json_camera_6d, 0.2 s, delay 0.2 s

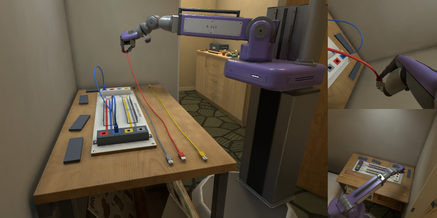R -214 -325 1215, -29 59 75, -96 -18 -23, 0, tips 15 36 122, 16 59 122, 7 32 70, -8 29 64, -17 31 56. Base. Camera 349, 0 -94 -35
{"arm": {"position": [-0.214, -0.325, 1.215], "rotation": [0.003, 0.786, -0.619, -0.956, -0.180, -0.233], "gripper": 0.000, "thumb": [0.015, 0.036, 0.122], "index": [0.016, 0.059, 0.122], "middle": [0.007, 0.032, 0.070], "ring": [-0.008, 0.029, 0.064], "little": [-0.017, 0.031, 0.056]}, "base": [0.000, 0.000, 0.000]}

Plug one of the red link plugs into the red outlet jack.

{"arm": {"position": [-0.256, -0.321, 1.173], "rotation": [-0.145, 0.598, -0.789, -0.916, -0.381, -0.121], "gripper": 0.000, "thumb": [0.019, 0.058, 0.113], "index": [0.018, 0.043, 0.117], "middle": [0.007, 0.032, 0.070], "ring": [-0.009, 0.029, 0.063], "little": [-0.017, 0.031, 0.057]}, "base": [0.000, 0.000, 0.000]}
